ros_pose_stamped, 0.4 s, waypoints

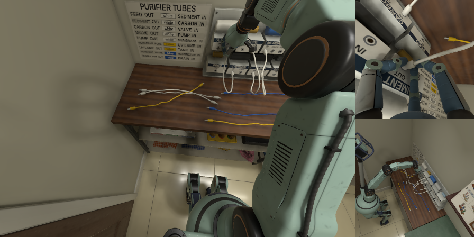R 675 30 196, 43 10 -90, -35 93 -6, 10, tips 0 -25 141, 7 4 146, -6 2 145. Base. Head 6 60. Camera 44 214 566, 49 5 -87, 10 -100 0
pose: {position: {x: 0.6750, y: 0.0300, z: 0.1957}, orientation: {x: -0.182, y: 0.957, z: 0.011, w: 0.226}}
gripper: {position: 0.0101}
thumb: {thumb_x: 0.0000, thumb_y: -0.0247, thumb_z: 0.1411}
index: {index_x: 0.0068, index_y: 0.0043, index_z: 0.1457}
middle: {middle_x: -0.0061, middle_y: 0.0018, middle_z: 0.1452}
base: {forward: 0.0000, left: 0.0000, turn_left: 0.000}
head: {pan: 0.098, tilt: 1.052}

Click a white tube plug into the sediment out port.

pose: {position: {x: 0.6645, y: 0.0340, z: 0.2107}, orientation: {x: -0.187, y: 0.956, z: 0.014, w: 0.224}}
gripper: {position: 0.0000}
thumb: {thumb_x: 0.0000, thumb_y: -0.0152, thumb_z: 0.1376}
index: {index_x: 0.0036, index_y: 0.0022, index_z: 0.1442}
middle: {middle_x: -0.0032, middle_y: 0.0023, middle_z: 0.1443}
base: {forward: 0.0000, left: 0.0004, turn_left: 0.000}
head: {pan: 0.098, tilt: 1.050}
